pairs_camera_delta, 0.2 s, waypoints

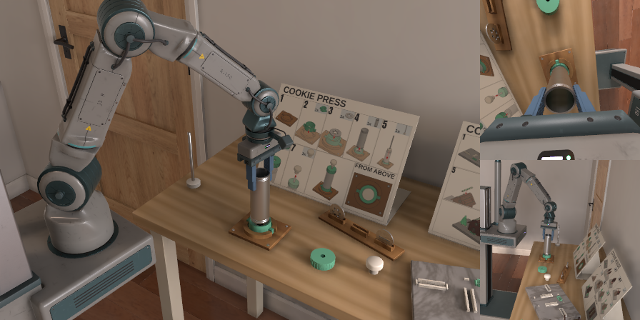R 50 51 1318, 2 86 51, -69 38 -61, 49. Base. Camera 887, -3 -86 -52

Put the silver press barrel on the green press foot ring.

position x=+0 y=+9 z=+7 grip=-10 | base forward=+0 left=+0 turn_left=+0.0
